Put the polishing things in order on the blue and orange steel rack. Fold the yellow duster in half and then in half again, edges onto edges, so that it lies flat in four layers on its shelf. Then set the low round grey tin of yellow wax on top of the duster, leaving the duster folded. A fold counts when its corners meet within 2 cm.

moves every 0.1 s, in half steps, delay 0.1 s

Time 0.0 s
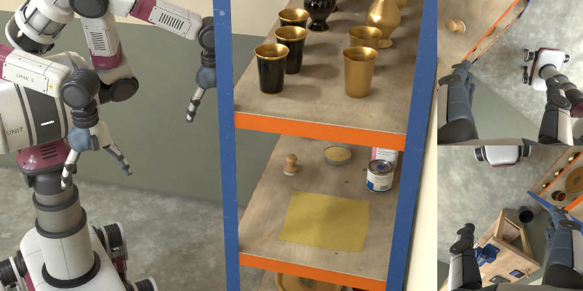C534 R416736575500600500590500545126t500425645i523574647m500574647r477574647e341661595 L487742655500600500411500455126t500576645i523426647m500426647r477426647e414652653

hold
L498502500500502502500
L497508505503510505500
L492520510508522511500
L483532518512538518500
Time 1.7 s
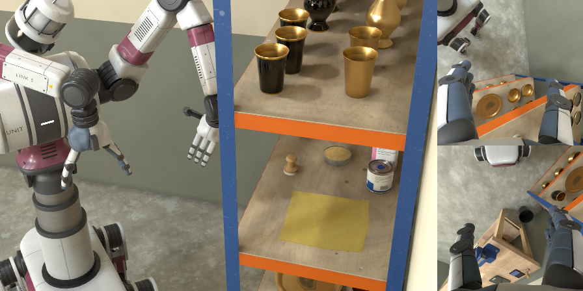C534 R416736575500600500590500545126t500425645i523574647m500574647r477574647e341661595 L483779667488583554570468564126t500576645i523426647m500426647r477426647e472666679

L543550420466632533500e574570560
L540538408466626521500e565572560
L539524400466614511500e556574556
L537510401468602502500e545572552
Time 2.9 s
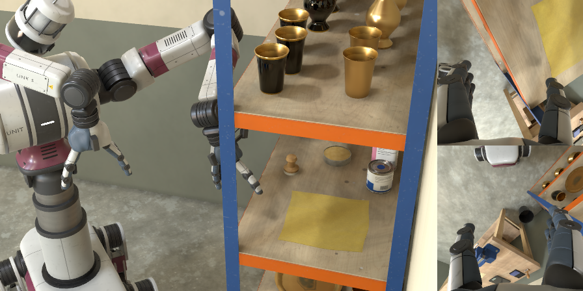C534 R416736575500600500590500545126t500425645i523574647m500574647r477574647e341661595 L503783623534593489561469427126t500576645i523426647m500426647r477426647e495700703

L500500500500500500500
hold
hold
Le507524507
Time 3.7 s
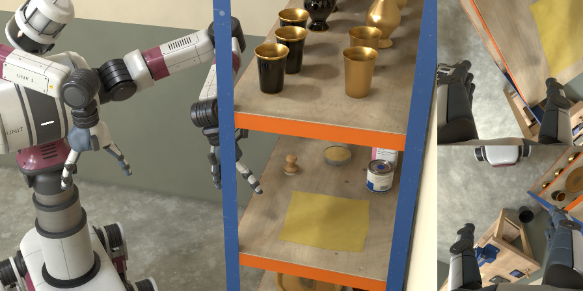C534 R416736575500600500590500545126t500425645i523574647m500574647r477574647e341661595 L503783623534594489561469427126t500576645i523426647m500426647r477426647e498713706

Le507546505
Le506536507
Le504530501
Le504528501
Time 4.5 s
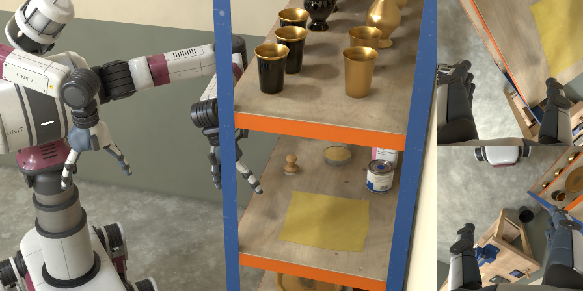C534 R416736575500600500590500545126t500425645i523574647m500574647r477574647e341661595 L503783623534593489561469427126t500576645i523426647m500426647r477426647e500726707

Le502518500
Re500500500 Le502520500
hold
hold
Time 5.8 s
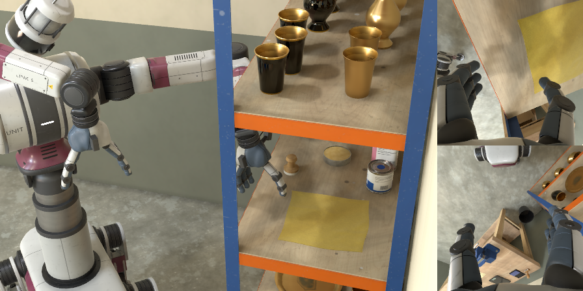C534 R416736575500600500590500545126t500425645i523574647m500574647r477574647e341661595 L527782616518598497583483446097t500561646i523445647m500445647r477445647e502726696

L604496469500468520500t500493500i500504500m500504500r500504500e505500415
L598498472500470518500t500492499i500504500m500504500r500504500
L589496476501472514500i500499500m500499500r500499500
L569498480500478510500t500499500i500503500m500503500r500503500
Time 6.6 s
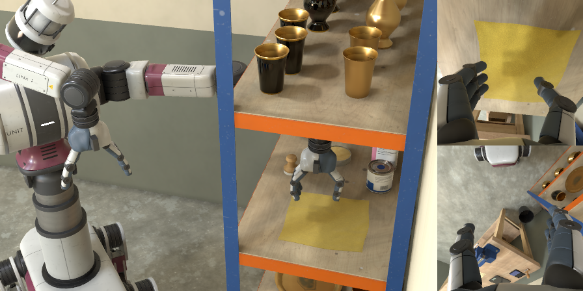C534 R416736575500600500590500545126t500425645i523574647m500574647r477574647e341661595 L554782608499600500596501473082t500552645i523452647m500452647r477452647e500726666

Lt500493500i500503500m500503500r500503500
Lt500501500i500499500m500498500r500498500
Lt500501500
L500502498r500498500
L502518491
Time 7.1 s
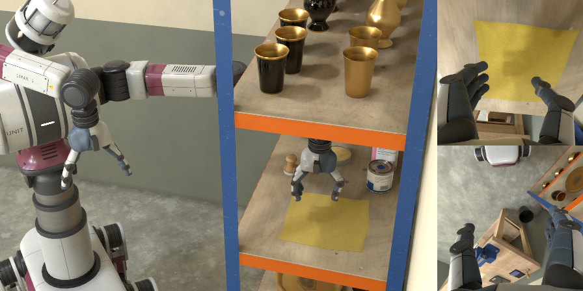C534 R416736575500600500590500545126t500425645i523574647m500574647r477574647e341661595 L554782608499600500596501473079t500549645i523453647m500452647r477452647e500726666

L505536483
L505550476500502500500
L507554476
L505548483
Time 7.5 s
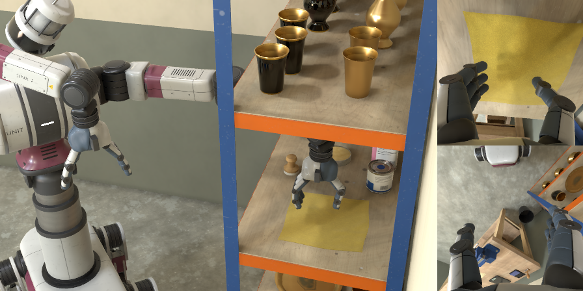C534 R416736575500600500590500545126t500425645i523574647m500574647r477574647e341661595 L555790604499600500596501472080t500549645i523453647m500452647r477452647e498730658

L502536489
L501526496
L502518500
L500514500
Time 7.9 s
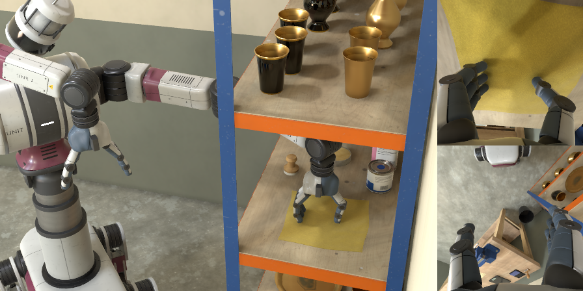C534 R416736575500600500590500545126t500425645i523574647m500574647r477574647e341661595 L555796602499600500596501472080t500550645i523453647m500452647r477452647e496733655

L502514500i500499500
hold
hold
L495510503i500498500
L485506505t500499500
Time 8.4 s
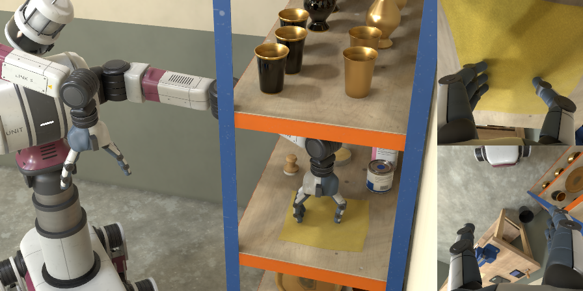C534 R416736575500600500590500545126t500425645i523574647m500574647r477574647e341661595 L555796602499600500596501472080t500550645i523453646m500452647r477452647e497733656

L477506509500502500500r500499500
L470506512e516502556
L462506514m500499500
L458506515
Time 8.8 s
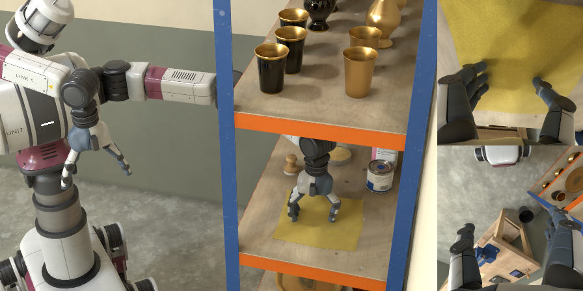C534 R416736575500600500590500545126t500425645i523574647m500574647r477574647e341661595 L548796604499600500596501471080t500550645i523452646m500452647r477452647e500732667

L454506515502502500500
L453506518i500499501r500499500
L451506518
L451506518
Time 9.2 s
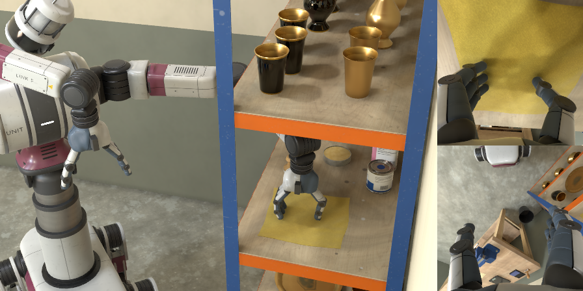C534 R416736575500600500590500545126t500425645i523574647m500574647r477574647e341661595 L540796607499600501596501471080t500550645i523452647m500452646r477453646e502731677

L453506518500502500500r500498500
L456506515t500499500i500498500
L460506514
L466506513
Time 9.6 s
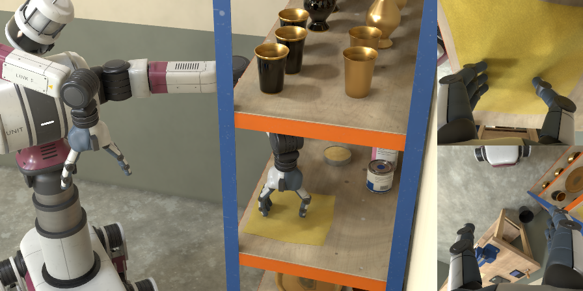C534 R416736575500600500590500545126t500425645i523574647m500574647r477574647e341661595 L530796610499600501595501470080t500550645i523452647m500452647r477452646e502730685

L471506510
L477504509
L487496505
L496486503
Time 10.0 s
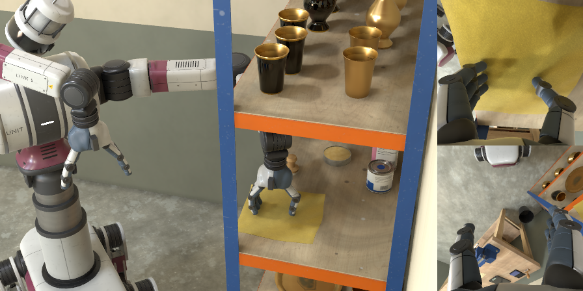C534 R416736575500600500590500545126t500425645i523574647m500574647r477574647e341661595 L525796612499600501595501470080t500549645i523451647m500452647r477451646e502730688

L500478500i500499500r500501500e499502506
L498476500t500501500i500501500
L498486500
L500494500
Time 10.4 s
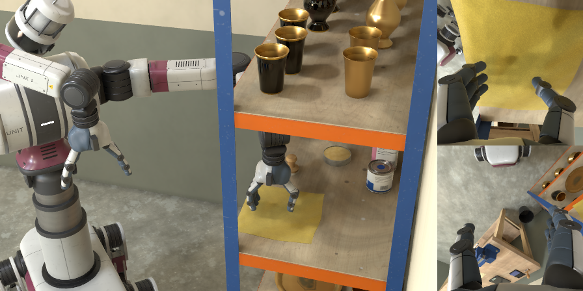C534 R416736575500600500590500545126t500425645i523574647m500574647r477574647e341661595 L525792612499600500595501470080t500549645i523451647m500452647r477452646e502730688

hold
hold
L492498522496500493500t500495500i500505500m500505500r500505500
L481496547495500485500
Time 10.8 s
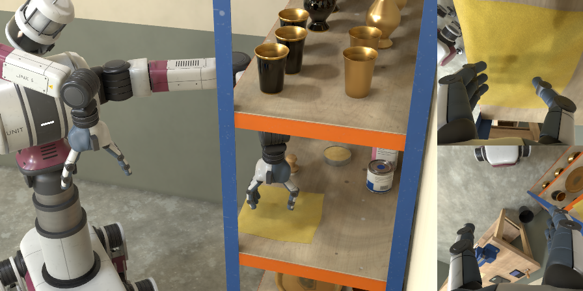C534 R416736575500600500590500545126t500425645i523574647m500574647r477574647e341661595 L524792614501600500595499470079t500550645i523452647m500452647r477452646e502730691

L472492571493500477500m500505500r500505500
L465490581490500473500i500505500m500505500r500505500
L460494584490502471500t500498500i500505500m500505500r500505500
L459504580491500467500t500498500
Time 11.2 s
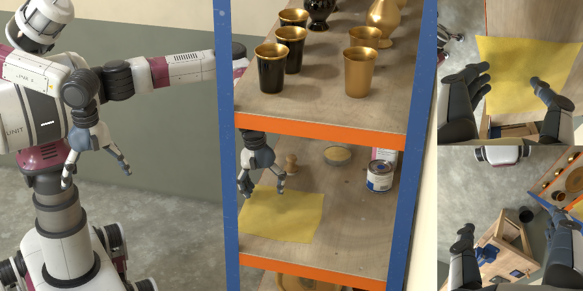C534 R416736575500600500590500545126t500425645i523574647m500574647r477574647e341661595 L516790632524597492592475470068t500545645i523459647m500459647r477459646e498731714

L461524557490500463500t500499500i500501500m500501500r500501500
L463542530488500462500t500495500i500502500m500502500r500502500
L478546511490500471500t500497500i500501500m500501500r500501500
L494540501495500485500t500495500i500503500m500503500r500503500
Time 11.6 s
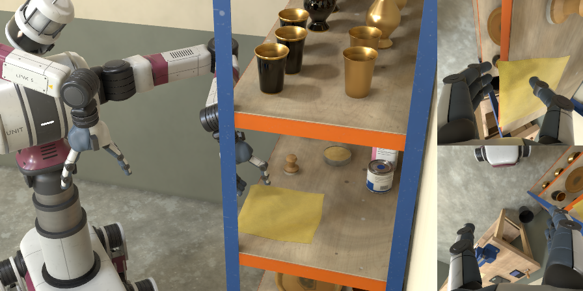C534 R416736575500600500590500545126t500425645i523574647m500574647r477574647e341661595 L511798638546587485583451474064t500542645i523460647m500461647r477461646e493734725

L502524498499500494500t500499500i500501500m500499500r500499500
Li500500499m500499500r500499500
Li500499500m500499500r500499500
hold
L502500502
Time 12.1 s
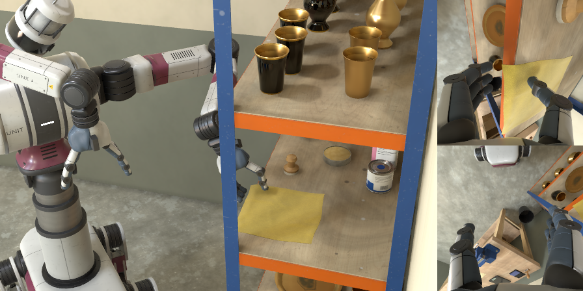C534 R416736575500600500590500545126t500425645i523574647m500574647r477574647e341661595 L511800638547587485583450474063t500541645i523461647m500461647r477461646e493734724

hold
L502500500t500496500i500504500m500504500r500504500
L508502498t500495500i500505500m500505500r500505500
L516502497i500505500m500505500r500505500
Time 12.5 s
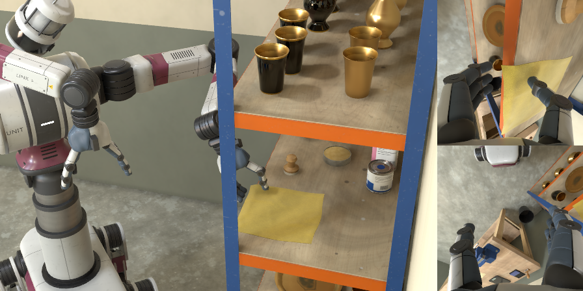C534 R416736575500600500590500545126t500425645i523574647m500574647r477574647e341661595 L512800638547587485583450474058t500539645i523463647m500463647r477463646e493734724

L520502496t500495500i500505500m500505500r500505500
L519498494t500495500i500505500m500505500r500505500
L513490495t500495500i500505500m500505500r500505500
L505482497t500495500i500505500m500505500r500505500
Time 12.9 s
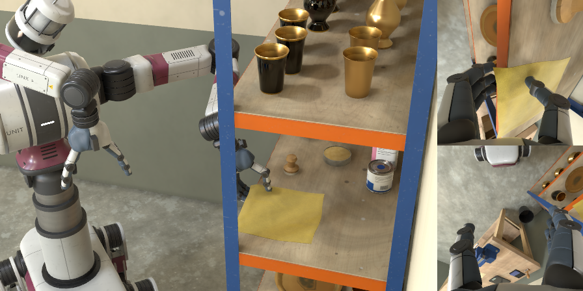C534 R416736575500600500590500545126t500425645i523574647m500574647r477574647e341661595 L515800637547587485583450474049t500535645i523467647m500467647r477468647e494734724

L500478500t500495500i500505500m500505500r500505500
L496476501t500495500i500505500m500505500r500505500
L496480501t500495500i500505500m500505500r500505500
L498486500t500495500i500505500m500505500r500505500
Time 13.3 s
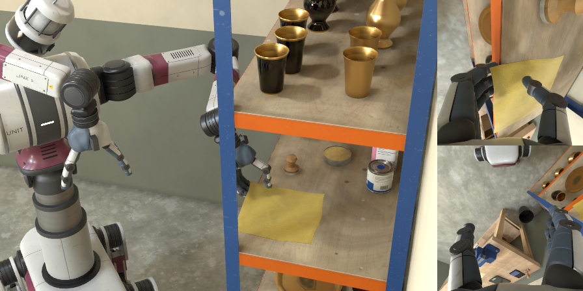C534 R416736575500600500590500545126t500425645i523574647m500574647r477574647e341661595 L515794637547587485583450474038t500529645i523474647m500474647r477474647e493734725

L498492500t500495500i500505500m500505500r500505500
L496498501t500495500i500505500m500505500r500505500
L496500501t500495500i500505500m500505500r500505500
L496502503t500495500i500505500m500505500r500505500
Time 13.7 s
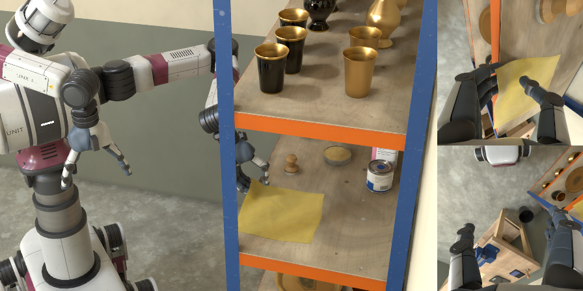C534 R416736575500600500590500545126t500425645i523574647m500574647r477574647e341661595 L515793637547587485583450474027t500524645i523479647m500479647r477479647e493734725

L495502503t500495500i500505500m500505500r500505500
L494502501t500495500i500506500m500505500r500505500
L496502501t500495500i500506500m500505500r500505500
L496502501t500495500i500506500m500505500r500505500
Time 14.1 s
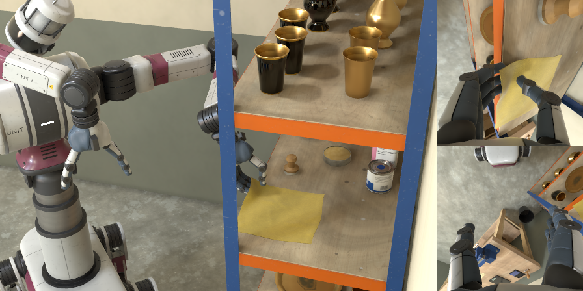C534 R416736575500600500590500545126t500425645i523574647m500574647r477574647e341661595 L514794638547587485583450474016t500519645i523485647m500485647r477485647e493734725

L494502501t500495500i500506500m500505500r500505500
L494500501t500495500i500506500m500505500r500505500
L496500501t500495500i500506500m500505500r500505500
L496502501t500495500i500506500m500505500r500505500
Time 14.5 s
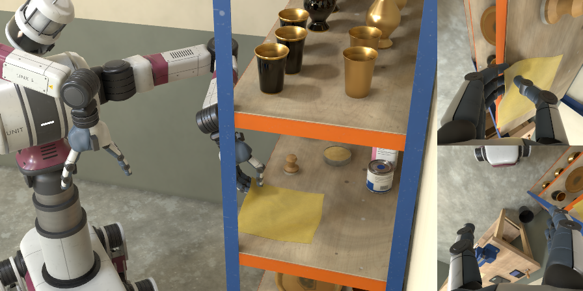C534 R416736575500600500590500545126t500425645i523574647m500574647r477574647e341661595 L513794638547587485583450474007t500514645i523491647m500489647r477489647e493734725

Lt500495500i500506500m500505500r500505500
L498500502t500495500i500506500m500506500r500505500
L498500500t500495500i500505500m500506500r500505500
L502498498t500494499m500507499r500506499
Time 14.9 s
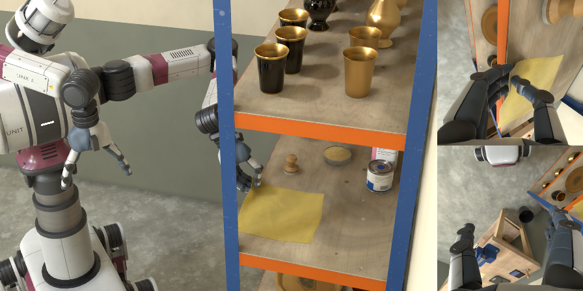C534 R416736575500600500590500545126t500425645i523574647m500574647r477574647e341661595 L512794638547587485583450474000t500511646i523497647m500493648r477495647e493734725

L514486491501500506500t500495499i500502499r500505500
L529470484504500511500t500492497i500503498m500507497r500503499
L540460477505500515500t500487494i500505497m500509496r500504498
L547456472506500517500t500483492i500507497m500512495r500505497
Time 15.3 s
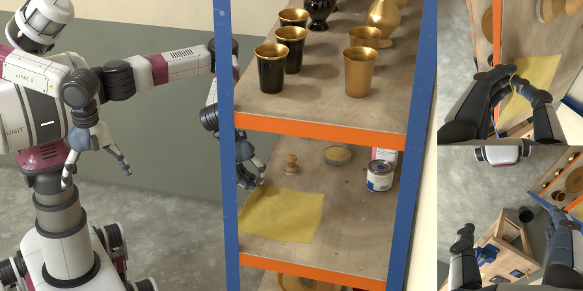C534 R416736575500600500590500545126t500425645i523574647m500574647r477574647e341661595 L516790636543589487585455473000t500510646i523501646m500493649r477500646e494733722

L550454467506500517500i500505498
L552456467505500515500
L555460468505500513500
L558466472505500513500
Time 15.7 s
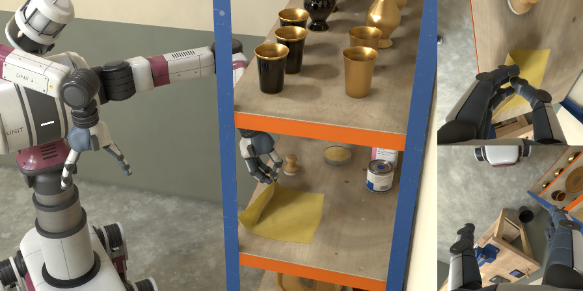C534 R416736575500600500590500545126t500425645i523574647m500574647r477574647e341661595 L527781629531595490590468471000t500508646i523506644m500492649r477504644e498730712

L561478477503500514500
L560492484503500514500
L555516497505498513500
L547534509505498513500e503510475
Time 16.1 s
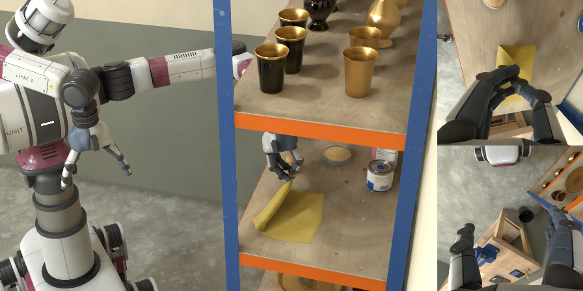C534 R416736575500600500590500545126t500425645i523574647m500574647r477574647e341661595 L539777625520598493593479470000t500508646i523506644m500492649r477504644e501727702

L538538515504498511500
L531532514504498509500
L518518507
hold
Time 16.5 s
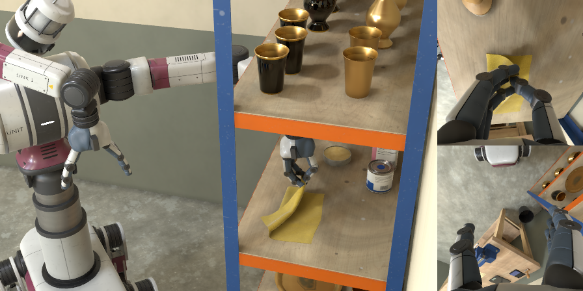C534 R416736575500600500590500545126t500425645i523574647m500574647r477574647e341661595 L547785627511599497595488471000t500508646i523506644m500492649r477504644e501729699

hold
hold
hold
hold
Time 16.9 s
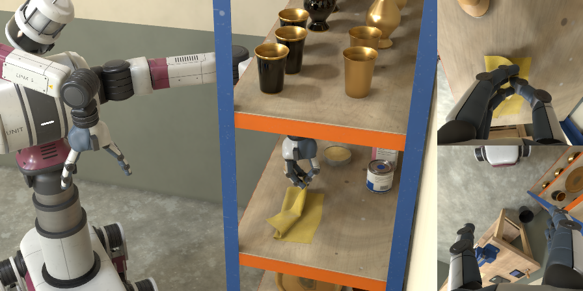C534 R416736575500600500590500545126t500425645i523574647m500574647r477574647e341661595 L547785627512599497595488471000t500508646i523506644m500492649r477504644e501729699

hold
L508510498501500504500
L513518495501500506500
L517524494501500506500
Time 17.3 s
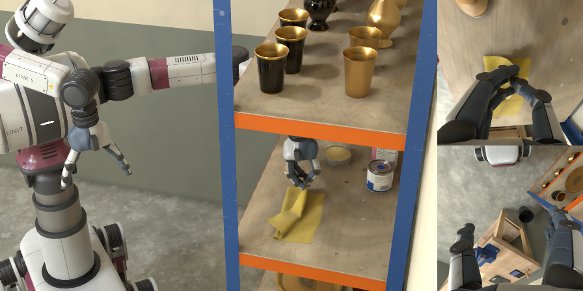C534 R416736575500600500590500545126t500425645i523574647m500574647r477574647e341661595 L549787627509600497595491471000t500508646i523506644m500492649r477504644e502729697

L517524494501500504500
L517522494501500506500
L515522495501500506500
L515522495503500504500
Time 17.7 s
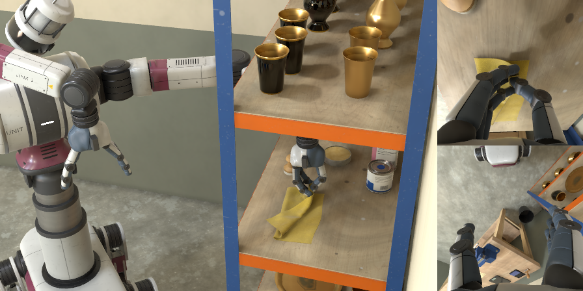C534 R416736575500600500590500545126t500425645i523574647m500574647r477574647e341661595 L552792626505600498596495471000t500508646i523506644m500492649r477504644e502730691

L515520495501500504500
L509512496
L504504499500500500500
hold
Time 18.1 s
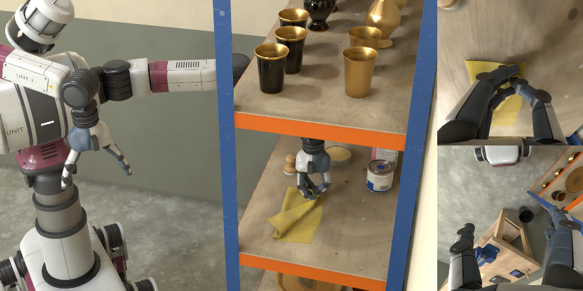C534 R416736575500600500590500545126t500425645i523574647m500574647r477574647e341661595 L554795625503600499596496471000t500508646i523506644m500492649r477504644e502731688

hold
Lt500487493
Lt500492495i500494501m500508496r500495501
Lt500503498i500486502m500498497r500485502
Lt500511500i500480503m500491498r500484502
Lt500513500i500485502m500490498r500485502
